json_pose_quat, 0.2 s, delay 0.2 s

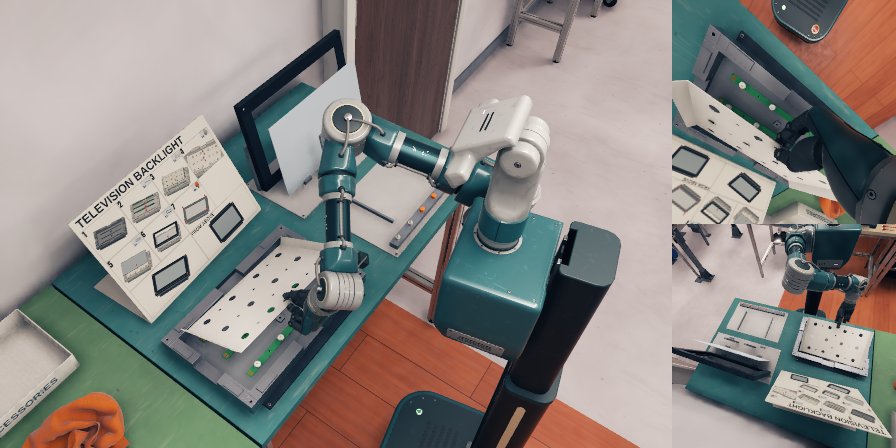R 422 92 123, 91 -17 -38, -37 8 -93, 0, tips 16 40 124, 24 52 125, 7 52 125, -11 43 56, -22 42 51. Base. Camera 29 692 1205, 27 -59 -76, -91 -42 -1
{"arm": {"position": [0.422, 0.092, 0.123], "rotation": [0.358, -0.526, 0.642, -0.428], "gripper": 0.000, "thumb": [0.016, 0.040, 0.124], "index": [0.024, 0.052, 0.125], "middle": [0.007, 0.052, 0.125], "ring": [-0.011, 0.043, 0.056], "little": [-0.022, 0.042, 0.051]}, "base": [0.000, 0.000, 0.000]}

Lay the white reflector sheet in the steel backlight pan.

{"arm": {"position": [0.419, 0.093, 0.096], "rotation": [0.357, -0.539, 0.631, -0.429], "gripper": 0.001, "thumb": [0.018, 0.055, 0.118], "index": [0.022, 0.046, 0.123], "middle": [0.006, 0.044, 0.121]}}
